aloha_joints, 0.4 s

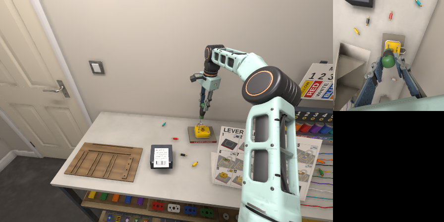R joints 14 56 40 53 -32 81 -103, 678 27 276, 0 0 -100, 87 49 0, 31. Torso joints 447. Base. Camera 5 146 774, 77 10 -63, 13 -99 0
[0.252, 0.969, 0.696, 0.918, -0.563, 1.409, -1.797, 0.22, 0.447, 0.000, 0.000, 0.000]

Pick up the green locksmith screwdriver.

[0.262, 0.988, 0.710, 0.942, -0.585, 1.379, -1.915, 0.00, 0.447, 0.000, 0.000, 0.000]
